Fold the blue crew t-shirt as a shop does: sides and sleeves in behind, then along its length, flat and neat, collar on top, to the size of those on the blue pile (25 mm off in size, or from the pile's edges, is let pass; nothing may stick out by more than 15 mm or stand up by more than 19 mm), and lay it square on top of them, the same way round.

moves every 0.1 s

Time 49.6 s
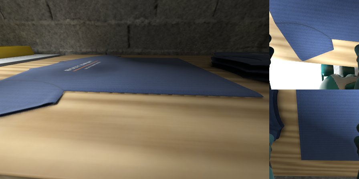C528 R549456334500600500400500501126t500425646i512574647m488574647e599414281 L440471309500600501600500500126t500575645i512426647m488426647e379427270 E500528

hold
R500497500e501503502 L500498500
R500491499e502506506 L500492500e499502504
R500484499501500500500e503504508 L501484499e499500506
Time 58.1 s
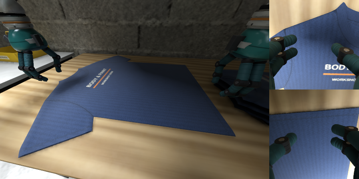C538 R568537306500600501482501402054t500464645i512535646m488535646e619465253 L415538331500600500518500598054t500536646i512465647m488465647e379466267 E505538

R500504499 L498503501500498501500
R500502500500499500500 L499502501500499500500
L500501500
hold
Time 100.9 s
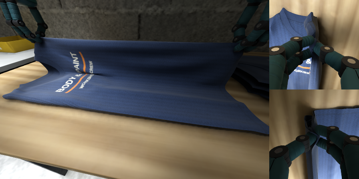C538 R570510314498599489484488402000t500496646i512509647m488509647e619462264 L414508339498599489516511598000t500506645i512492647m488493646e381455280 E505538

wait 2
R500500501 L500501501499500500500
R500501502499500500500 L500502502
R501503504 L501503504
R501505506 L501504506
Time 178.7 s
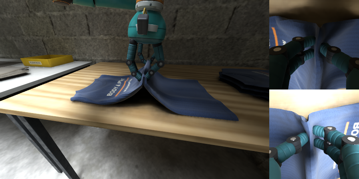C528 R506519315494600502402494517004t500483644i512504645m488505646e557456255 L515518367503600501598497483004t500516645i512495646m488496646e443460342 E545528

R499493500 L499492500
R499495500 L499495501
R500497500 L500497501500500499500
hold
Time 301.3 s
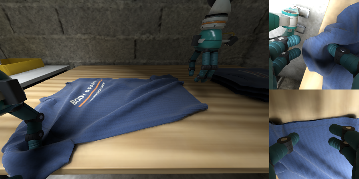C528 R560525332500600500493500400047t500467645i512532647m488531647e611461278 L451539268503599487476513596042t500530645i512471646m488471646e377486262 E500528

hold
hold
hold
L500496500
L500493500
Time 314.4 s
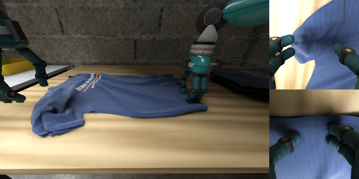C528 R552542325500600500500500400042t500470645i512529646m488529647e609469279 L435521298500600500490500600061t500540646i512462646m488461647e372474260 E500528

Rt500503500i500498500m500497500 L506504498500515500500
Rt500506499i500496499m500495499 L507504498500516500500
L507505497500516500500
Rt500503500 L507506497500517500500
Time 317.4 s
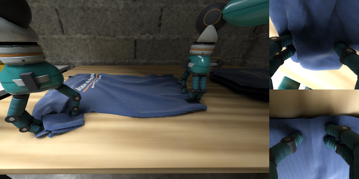C528 R552542325500600500500500400034t500474645i512525646m488524646e609469279 L446541294499600500582500557068t500544646i512459647m488458646e379487265 E500528

Lt500523500i500468498m500468498
Lt500524500i500465496m500463496
L500502500500500499500i500469493m500470494
L500501500t500512499i500478493m500481494
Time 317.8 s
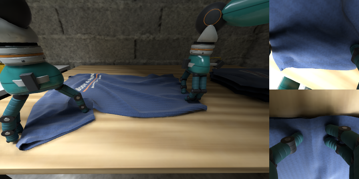C528 R552542325500600500500500400034t500474645i512525646m488524646e609469279 L447541294500600500582500557126t500569646i512420643m488419643e379487265 E500528

Lt500507498i500497499m500503501
Lt500505498i500510504m500512504
Li500514506m500513505
Li500511504m500508503
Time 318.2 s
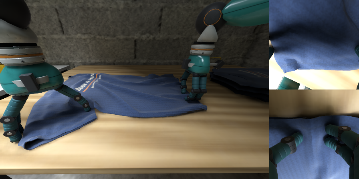C528 R552542325500600500500500400034t500474645i512525646m488524646e609469279 L446542294500600500582500557126t500575644i512426645m488427646e378487264 E500528

Lt500498501i500505502
Lt500493503i500505502m500505502
Lt500489504i500506502m500507502
hold
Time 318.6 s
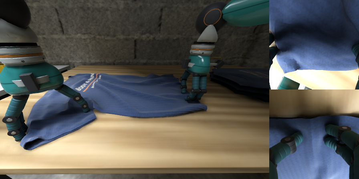C528 R552542325500600500500500400034t500474645i512525646m488524646e609469279 L447541294500600500582500557119t500569646i512432648m488433648e378487264 E500528

hold
L499501499t500497500m500501500
Lt500499500i500499500m500499500
L499502499t500500499i500499499m500499499
hold
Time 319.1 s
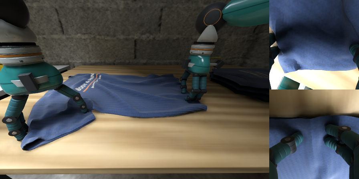C528 R552542325500600500500500400034t500474645i512525646m488524646e609469279 L446541294500600501582499557116t500567646i512434648m488435648e378487264 E500528

Lt500501499m500499499
L499501500
Lt500499500
Lt500499500
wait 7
L500499500
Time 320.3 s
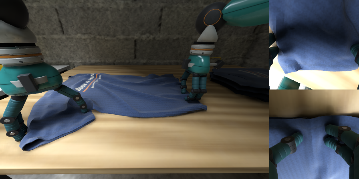C528 R552542325500600500500500400033t500474645i512525646m488524646e609469279 L446542294500600500582500557117t500568645i512433647m488434647e378487264 E500528

L500496500
L499491500
L499487501500499500500
L500484502500498500500t500504500i500497499m500496499
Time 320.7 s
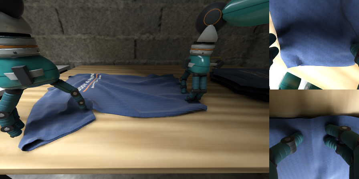C528 R552542325500600500500500400033t500474645i512525646m488524646e609469279 L446537294500600500581500558117t500567646i512433647m488434647e378485264 E500528

L499483502500497500500
L498483503500495500500
L496485503499493500500
L493487506499492500500i500499500m500499500
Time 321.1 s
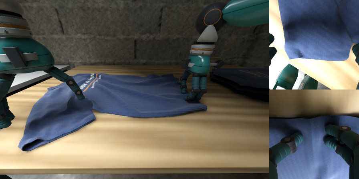C528 R552542325500600500500500400033t500474645i512525646m488524646e609469279 L444530295500600500576500565124t500571646i512431646m488430646e377482265 E500528

L490487509500490500500
L487486511500489500500
L484487513500488500500
L482489515500488500500
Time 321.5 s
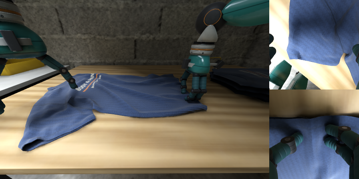C528 R552542325500600500500500400033t500474645i512525646m488524646e609469279 L438524300500600500564500577125t500571646i512430646m488430646e375477263 E500528

L481491516500488500500
L480493517500487501500
L479496518500487501500
L481498518500487500500
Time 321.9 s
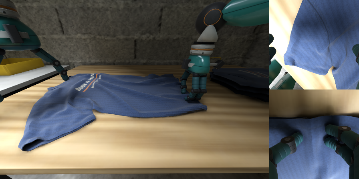C528 R552542325500600500500500400033t500474645i512525646m488524646e609469279 L430522307500600500548500588125t500571646i512430646m488430646e373474261 E500528

L483500517500488500500
L484500517500488500500
L484501517500488501500
L484501517500488501500
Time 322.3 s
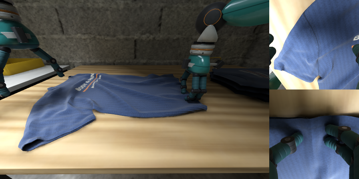C528 R552542325500600500500500400033t500474645i512525646m488524646e609469279 L424521314500600500533500594125t500571646i512430646m488430646e372473261 E500528

L485502517500489500500
L485503517501489500500
L486503516501490501500
L487503515500491501500
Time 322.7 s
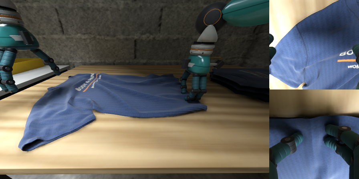C528 R552542325500600500500500400033t500474645i512525646m488524646e609469279 L417522321500600500518500598125t500571646i512430646m488430646e373474262 E500528

L489504514500491500500
L490505512500492500500
L491504511500493500500
L493503510500495501500
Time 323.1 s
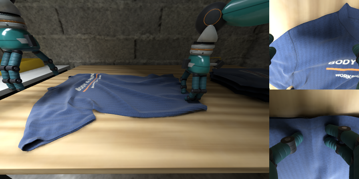C528 R552542325500600500500500400033t500474645i512525646m488524646e609469279 L412524327500600500504500600125t500571646i512430646m488430646e374475263 E500528

L494503508500496501500
L496503505500497500500
L498502503501498500500
L499501502
